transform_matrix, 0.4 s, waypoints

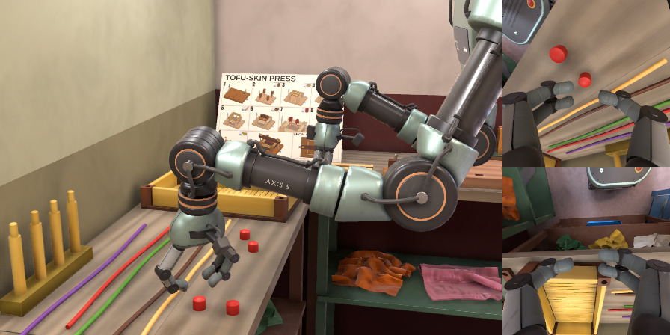R 389 -222 886, 9 -2 -100, 0 100 -2, 32, tips 0 -25 129, 12 24 130, -12 24 130. L 535 264 841, 9 -16 -98, 71 70 -5, 32, tips 0 25 129, 12 -24 131, -12 -24 131. Base. Camera 245 1115 1278, 22 -94 -26, -97 -23 0
right matrix: -0.996 0.001 0.091 0.389 -0.001 1.000 -0.017 -0.222 -0.091 -0.017 -0.996 0.886; gripper: 0.032; thumb: 0.000 -0.025 0.129; index: 0.012 0.024 0.130; middle: -0.012 0.024 0.130
left matrix: -0.696 0.712 0.089 0.535 0.696 0.700 -0.158 0.264 -0.175 -0.048 -0.983 0.841; gripper: 0.032; thumb: 0.000 0.025 0.129; index: 0.012 -0.024 0.131; middle: -0.012 -0.024 0.131
base: 0.000 0.000 0.000

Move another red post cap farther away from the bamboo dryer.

right matrix: -0.996 0.001 0.087 0.389 -0.001 1.000 -0.016 -0.222 -0.087 -0.016 -0.996 0.886
left matrix: -0.701 0.708 0.086 0.534 0.692 0.704 -0.160 0.259 -0.174 -0.053 -0.983 0.805; gripper: 0.024; thumb: 0.000 0.020 0.129; index: 0.012 -0.019 0.131; middle: -0.012 -0.020 0.131
base: 0.000 -0.001 0.000
